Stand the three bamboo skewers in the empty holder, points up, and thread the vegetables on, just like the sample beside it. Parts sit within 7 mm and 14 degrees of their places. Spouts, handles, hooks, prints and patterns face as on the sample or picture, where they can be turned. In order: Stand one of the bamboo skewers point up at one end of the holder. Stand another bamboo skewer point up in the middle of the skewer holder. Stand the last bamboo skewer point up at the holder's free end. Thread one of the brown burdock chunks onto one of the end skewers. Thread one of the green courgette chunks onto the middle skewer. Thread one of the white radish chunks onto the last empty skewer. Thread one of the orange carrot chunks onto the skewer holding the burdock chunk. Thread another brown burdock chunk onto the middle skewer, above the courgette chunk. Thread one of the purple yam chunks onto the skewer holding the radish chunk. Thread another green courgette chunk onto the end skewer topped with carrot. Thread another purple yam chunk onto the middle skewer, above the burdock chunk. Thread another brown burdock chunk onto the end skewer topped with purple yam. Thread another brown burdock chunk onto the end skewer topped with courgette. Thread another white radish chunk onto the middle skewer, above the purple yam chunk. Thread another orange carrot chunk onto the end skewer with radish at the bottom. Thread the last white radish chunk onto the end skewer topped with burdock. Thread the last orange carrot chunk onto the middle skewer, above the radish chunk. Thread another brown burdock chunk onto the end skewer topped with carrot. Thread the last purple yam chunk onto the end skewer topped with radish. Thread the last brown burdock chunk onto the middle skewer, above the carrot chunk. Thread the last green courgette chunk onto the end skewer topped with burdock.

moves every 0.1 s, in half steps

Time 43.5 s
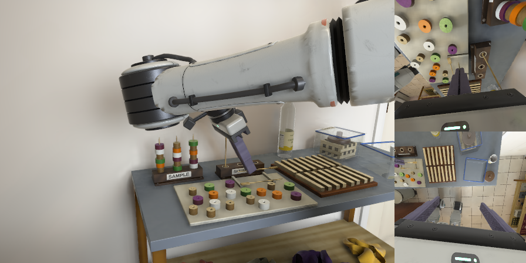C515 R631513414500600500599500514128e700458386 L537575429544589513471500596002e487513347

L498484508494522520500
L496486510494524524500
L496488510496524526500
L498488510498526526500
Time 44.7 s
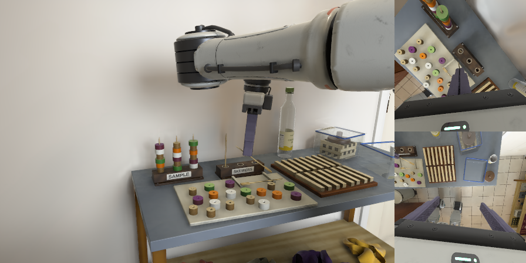C515 R631513414500600500599500514128e700458386 L535566435490599503529500596002e503502368

L498488510508526524500
L496486510510526524500
L498486510510526524500
L498488510510526524500
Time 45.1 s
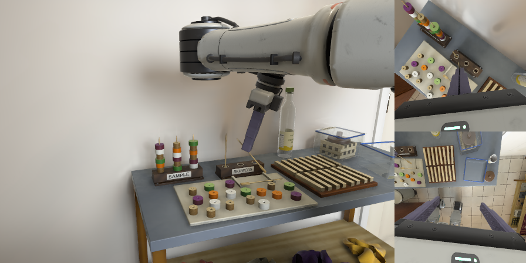C515 R631513413500600500599500514128e700458386 L534563437474596514547500588002e504498370

L498488510512526522500
L496488510514526520500
L496486510514526520500
L496488510516526522500
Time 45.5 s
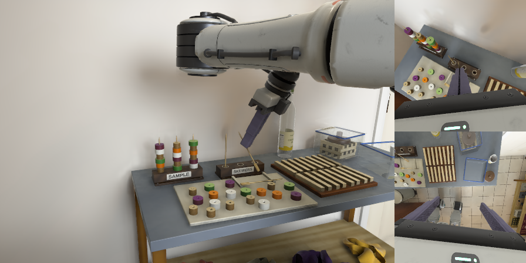C515 R631513414500600500599500514128e700458386 L534560440463588530564500577002e503497369

L496488510518526520500
L496488510518526518500
L496486510518526518500e480490482
L496486510520526518500
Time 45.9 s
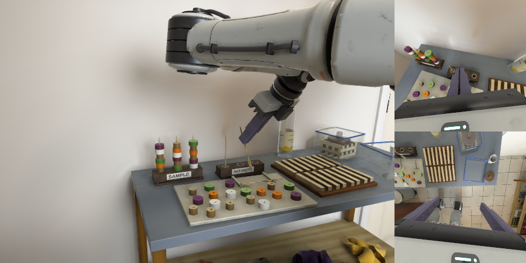C515 R631513414500600500599500514128e700458386 L533557442460577550578500563002e500495366

L498488510520526516500
L498490510520526514500
L496488510522526514500
L496486510524526512500
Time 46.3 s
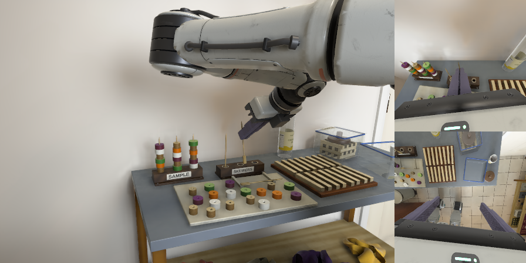C515 R631513414500600500599500514128e700458386 L532555444464563569589500546002e495496361

L496488510522526510500
L498494508518522508500
L500500504514516506500
L500508502510510504500
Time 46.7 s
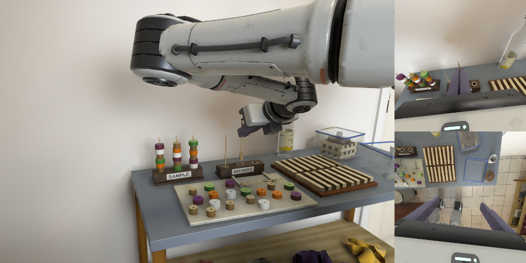C515 R631513414500600500599500514128e700458386 L532554446472551581594500533002e489498354

L498512502
L498510502
L500504500500500500500
hold
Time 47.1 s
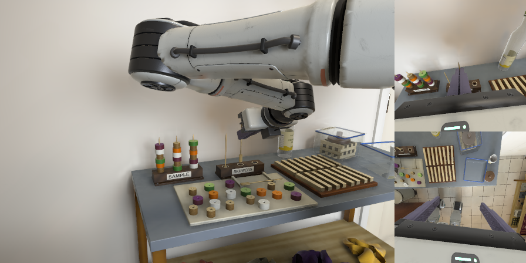C515 R631513414500600500599500514128e700457386 L532555446473550582595500532002e489500353

L500500500
hold
L500506500e500494502
L500510500
L500510502
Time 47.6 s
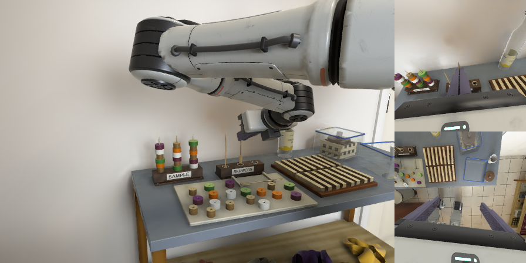C515 R631513414500600500599500514128e700458386 L532557446473550582595500532002e489499353

L500512500
L500512500
L500512500
L498512500
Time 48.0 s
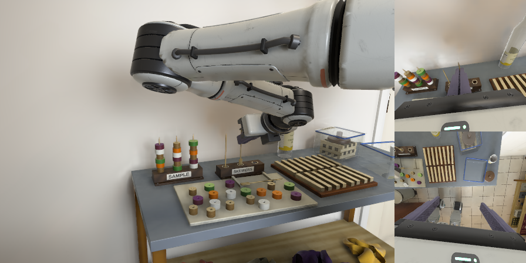C515 R631513414500600500599500514128e700458386 L532559446473550582595500532002e489501354

L498512500
L500512500
L500512500
L500512500
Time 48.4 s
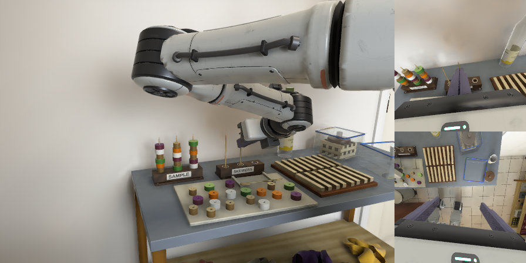C515 R631513414500600500599500514128e700458386 L532562446473550582595500532001e490502354

L500510500
L500510500
L500508500
hold
hold
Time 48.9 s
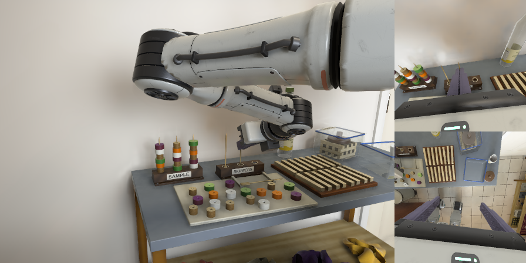C515 R631513413500600500599500514128e700458386 L532563446473550582595500532001e490503354

L500500500
hold
hold
hold
L500500500500500500515
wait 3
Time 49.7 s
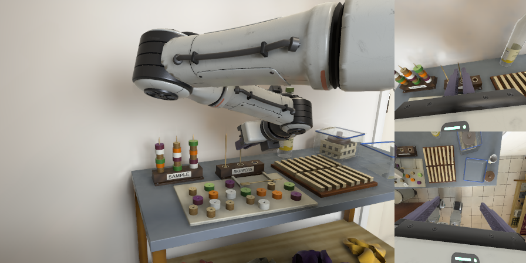C515 R631513414500600500599500514128e700458386 L532563446473550582595500532016e490503354

hold
hold
hold
L502498492
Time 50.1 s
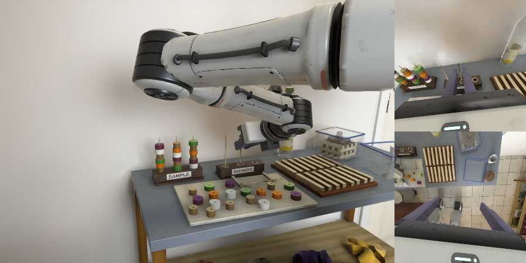C515 R631513414500600500599500514128e700458386 L532563446473550582595500532016e490503354

L506496480
L510496472496504500500
L510496472492508498493
L510498480486516496500
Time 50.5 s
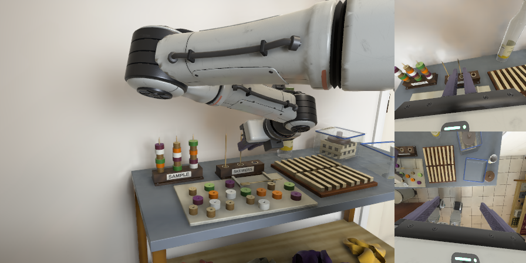C515 R631513414500600500599500514128e700458386 L534562440477554581596500527016e488502351

L508504486480522494500
L508504488476526494500
L508506490474528496500
Re500500500 L508508490472528496500e490464482
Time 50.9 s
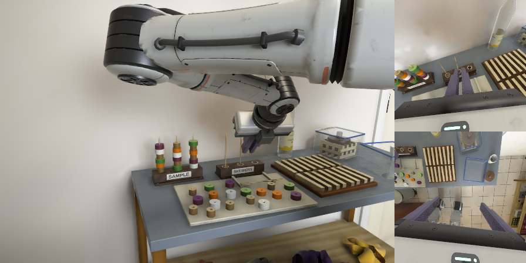C515 R631513413500600500599500514128e700458386 L535564438494568573600501508008e483497344

L508508490472526498500
L508504492474526500500
L508506490472528500500
L508508490472528502500
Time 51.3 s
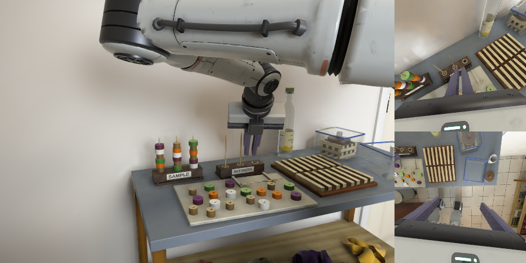C515 R631513414500600500599500514128e700458386 L537565436507582557599500488008e483490343

L508508490474528504500
L508508490474528506500
L508506490474528506500
L510506490474528508500
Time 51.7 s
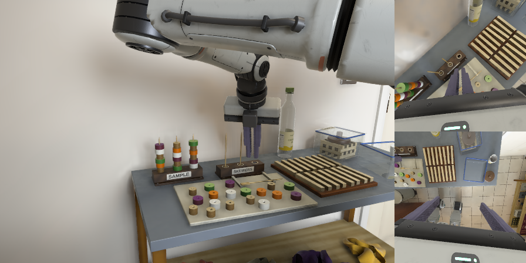C515 R631513414500600500599500514128e700458386 L538566434513591538594500467008e486487348

L510506488474528510500
L508508488474528512500
L508508490476528512500
L508508490476528512500
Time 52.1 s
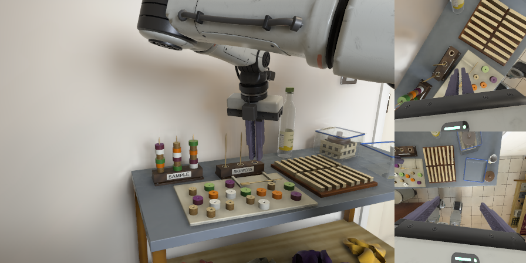C515 R631513414500600500599500514128e700458386 L540568431511598518585500448008e492486356

L508508490476528514500
L508506490478528516500e544492546
L508506492480526518500e546492544
L506506492482526518500e548490542
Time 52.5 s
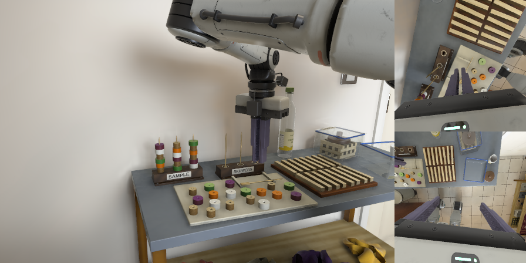C515 R631513414500600500599500514128e700458386 L542569429501600500573500431008e502485366

L506508490482528520500e548494538
L506506490482528520500
L508506490482526520500
L508506492484526522500
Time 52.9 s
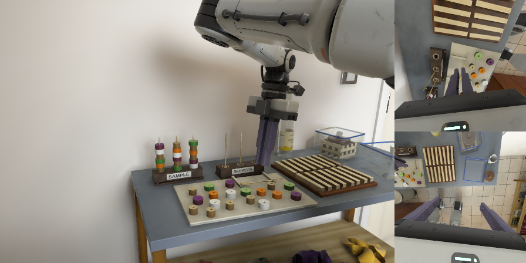C515 R631513414500600500599500514128e700458386 L544571427484598489557499418008e512484374

L508508492486528524500
L508508490488528524500
L508508490488528524500
L506506492490526522500
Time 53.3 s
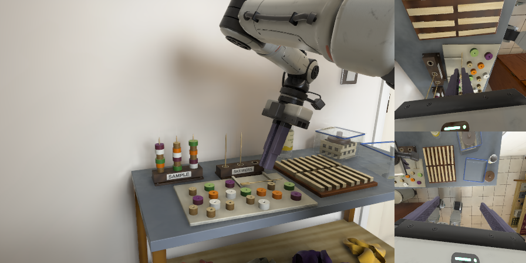C515 R631513414500600500599500514128e700458386 L545572425464592485538500408008e523485380

L506506492492524522500
L506504494494518518500
L504502496496512512500
L500500498
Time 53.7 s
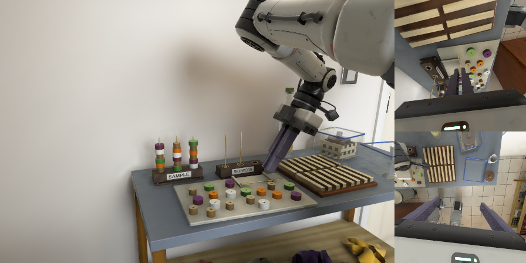C515 R631513414500600500599500514128e700458386 L546573424452587487527500404008e531486382

hold
L500502500500500500500
hold
hold
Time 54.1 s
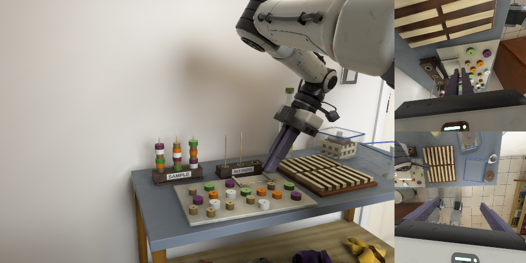C515 R631513414500600500599500514128e700458386 L546573424452587487527500404008e531486383

L502506500
L502514500
L502524500e510506504
L502532500e510510504
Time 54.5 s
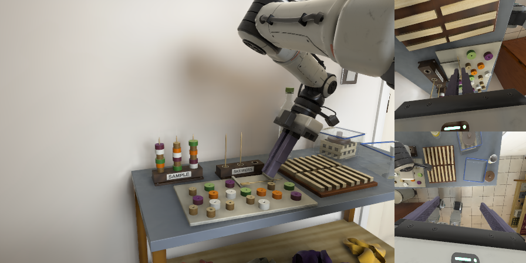C515 R631513414500600500599500514128e700458386 L547577424452587487527500404008e532487383

L502530500
L500524500
L500512500
L500504500
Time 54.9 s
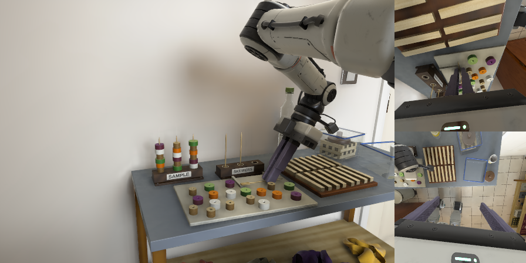C515 R631513414500600500599500514128e700457386 L547581424452587487527500404008e533490384

hold
hold
L500500500500500500491
hold
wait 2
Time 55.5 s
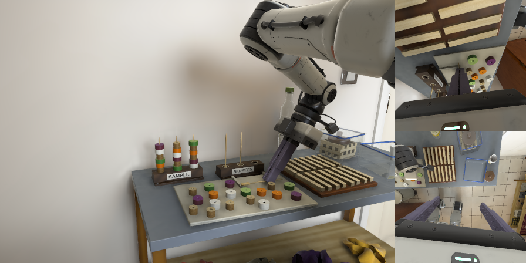C515 R631513414500600500599500514128e700457387 L547581424452587487527500404002e533490384

hold
hold
L500488502
L500476502500500498500
L498470502500496496500
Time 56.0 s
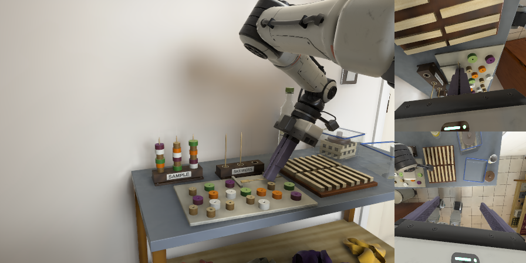C515 R631513414500600500599500514128e700457387 L547579424452587487527500404002e532488383

L498472502502492492500
L500478508504486486500
L498484512508478482500
L498488514510474478500
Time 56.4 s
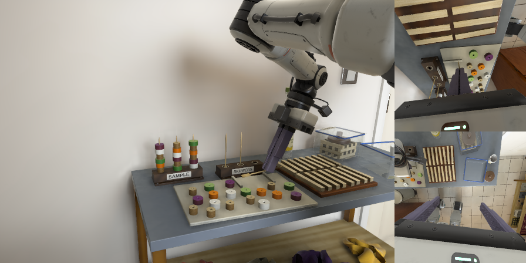C515 R631513414500600500599500514128e700457387 L547574426462591485537500407002e527486381

L496488514510474476500
L498488514512474476500
L498488516514474478500
L498488516516474480500e458488474
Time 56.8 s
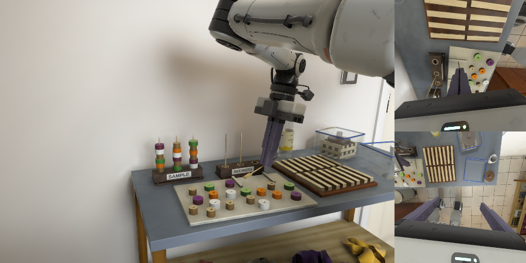C515 R631513414500600500599500514128e700457386 L546571429482598488555500416002e517486377

L498488514516472480500
L498486514516472480500
L498488514518474480500
L498488514518474482500
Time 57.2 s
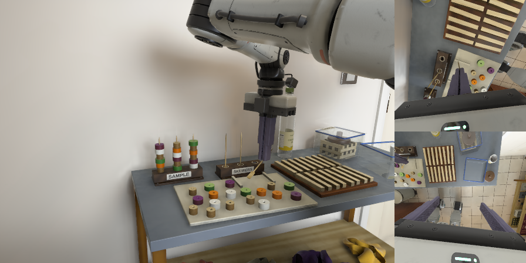C515 R631513414500600500599500514128e700458386 L546568432498600499571500429002e508484371

L498488516520474482500
L498488516520474484500
L496488514522474484500
L498488514522474486500
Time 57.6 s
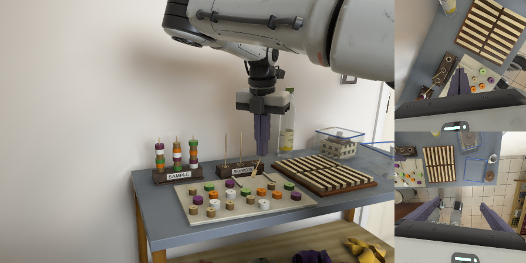C515 R631513414500600500599500514128e700458386 L545566435510598515583500445002e499484363

L498488514522474488500
L498488516522474488500e474494468
L498488516524472490500
L496488514524472492500
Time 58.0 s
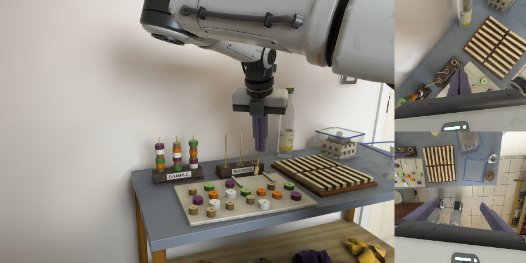C515 R631513414500600500599500514128e700458386 L545563439513593534593500463002e493484357

L498488514524474492500
L496488516526474494500
L496488514526474494500
L498488514526472496500
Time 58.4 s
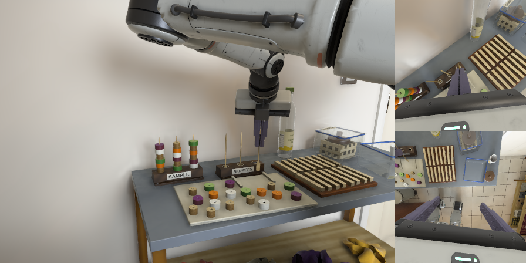C515 R631513414500600500599500514128e700458386 L544560442509584553598500482002e489485352

L498488514526472498500
L498488516526474498500
L496488516526474500500
L496488516526472502500
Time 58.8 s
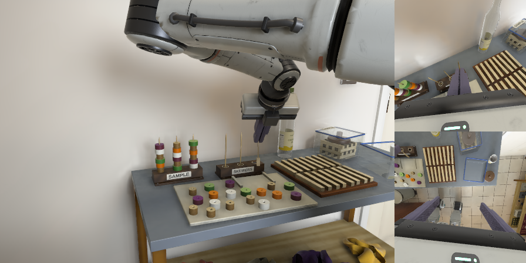C515 R631513414500600500599500514128e700458386 L544558445498572569600500502002e489488353

L498486516526472502500
L498486516526472504500
L498488516526474506500
L500494512522478506500e528516536
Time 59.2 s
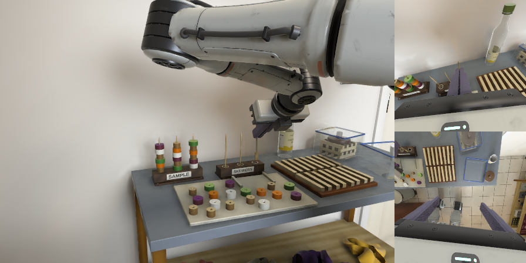C515 R631513414500600500599500514128e700458386 L543555448481558579597501523002e494493359

L500498510518484504500e526510530
L498506506510490502500e516512518
L498514502504494502500
L498512500
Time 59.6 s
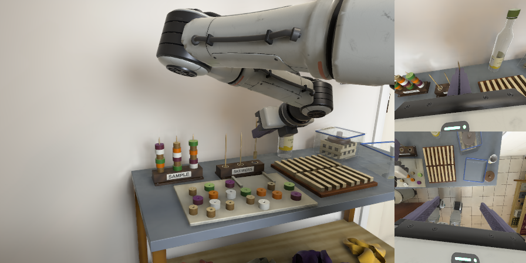C515 R631513414500600500599500514128e700458386 L543556450473550582595500531002e498496364

hold
hold
hold
L500502500
L502506500
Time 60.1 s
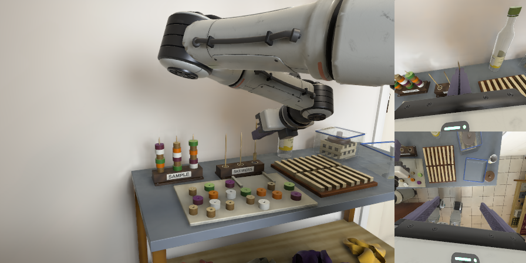C515 R631513414500600500599500514128e700458386 L543557450472550582595500532002e498496364

L502510500
L502512500
L500512500
L500512500
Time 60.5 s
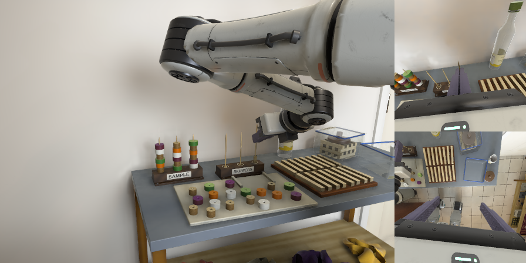C515 R631513414500600500599500514128e700458386 L543559450472550582595500532002e499498365

L500512500
L500512500
L500510500
L500510500
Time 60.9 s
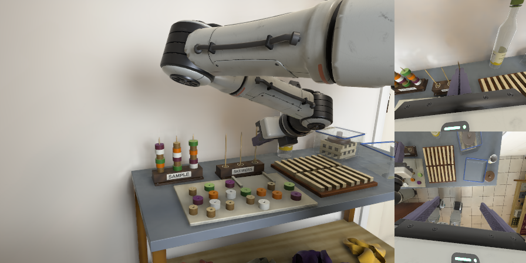C515 R631513414500600500599500514128e700458386 L543562450472550582595500532002e499499365

L500512500
L500512498
L500512498
L500510500
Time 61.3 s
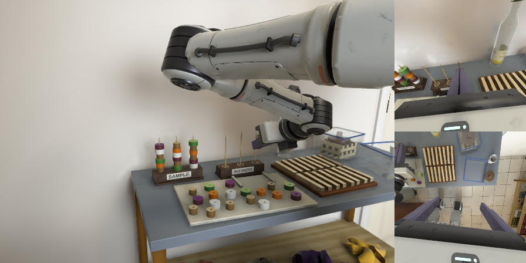C515 R631513414500600500599500514128e700458386 L543564449472549582595500532002e499501365

hold
hold
L500502500498500500514
hold
hold
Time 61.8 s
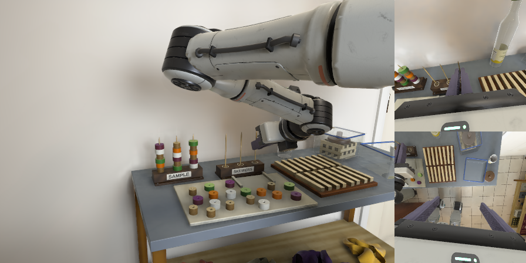C515 R631513414500600500599500514128e700458386 L543565449472550582595501532015e499501365

hold
hold
hold
L502498496
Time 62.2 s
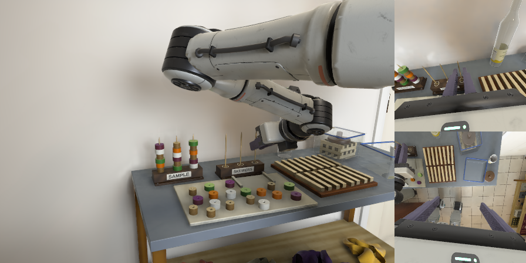C515 R631513414500600500599500514128e700458386 L543565449472550582595501532016e499501365

L504498486e500496500
L508500474498500498500e494492496
L510502462492500496500e494492494
L508508456484500494513e490488490
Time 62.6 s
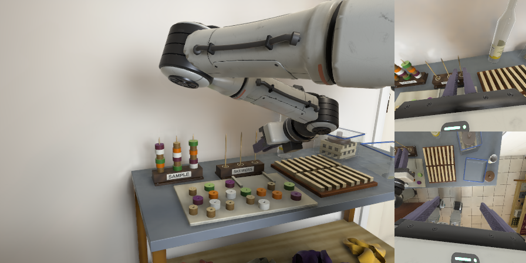C515 R631513414500600500599500514128e700458386 L545565443473554580595500531016e498500364

L506512456476500492500
L506514458470500490500
L506516458468500488500
L504516456468500488500
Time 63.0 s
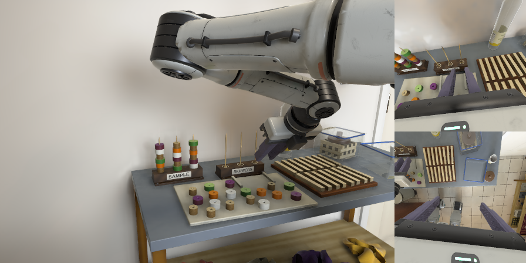C515 R631513414500600500599500514128e700457387 L546568433478572566595500531029e495496361

L504516456468500488500
L504516458466500488500
L502518458466500488500
L504516460470500490500e496486494
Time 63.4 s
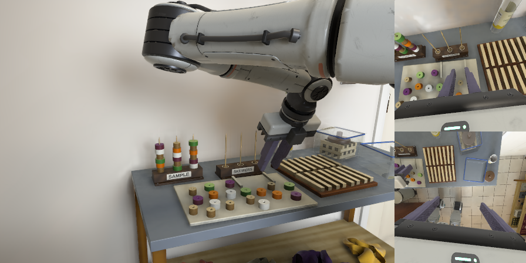C515 R631513414500600500599500514128e700457387 L547572424485587546595500531029e493494358

L504514462472500490500
L504510470476500492500
L502506480484498496500
L502504490492500498500
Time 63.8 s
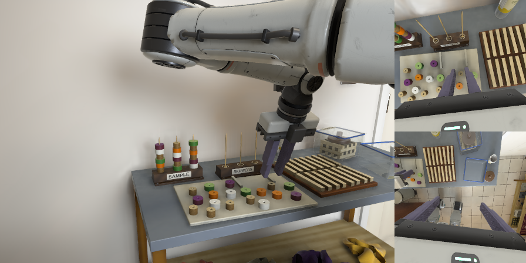C515 R631513414500600500599500514128e700457387 L547573418489594533595500531029e493492358

L500502496
hold
hold
hold
L500508500
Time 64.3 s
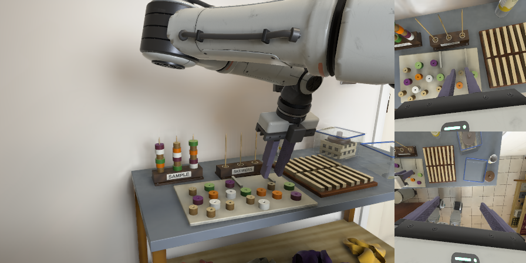C515 R631513414500600500599500514128e700457387 L547574418490594532595500531029e492492358

L500518500500498500500
L500528500
L500532500
L500528500
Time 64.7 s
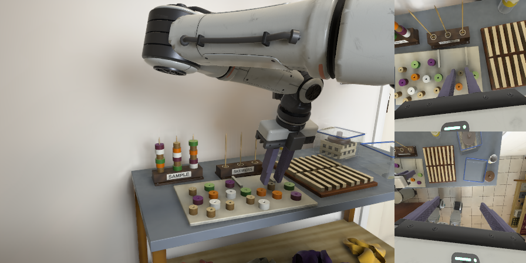C515 R631513414500600500599500514128e700457386 L547579418489594532595500532029e493495358

L500518500
L500510500
hold
hold
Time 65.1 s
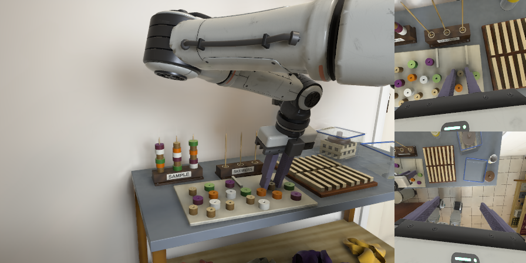C515 R631513414500600500599500514128e700457386 L547582418489594532595500532029e493497359

L500498500500500500486
hold
hold
hold
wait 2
